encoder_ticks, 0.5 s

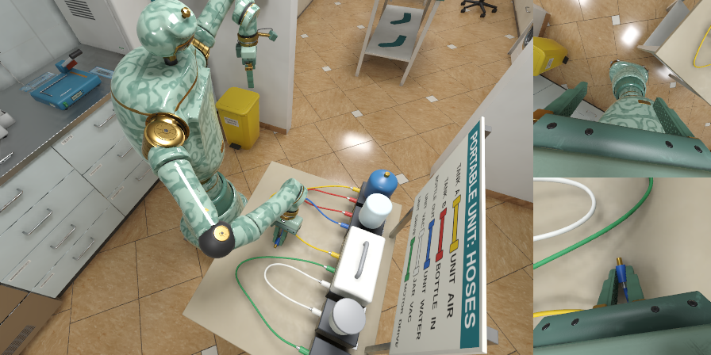R joints 68 58 -86 105 110 -127 33, 384 -384 15, -23 -40 -89, -87 49 0, 14. L joints 145 40 -102 131 161 -100 114, 290 138 336, 0 0 -100, 0 -100 0, 110. Torso joints 345. Base. Camera 380 -740 898, -4 58 -81, 100 1 -4
2823,2706,1071,3240,3295,603,2429,14,3695,2507,882,3536,3881,914,3350,110,345,0,0,2048

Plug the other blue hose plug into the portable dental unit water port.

2922,2718,1061,3300,3398,493,2419,0,3694,2507,882,3536,3881,913,3350,110,345,0,0,2048
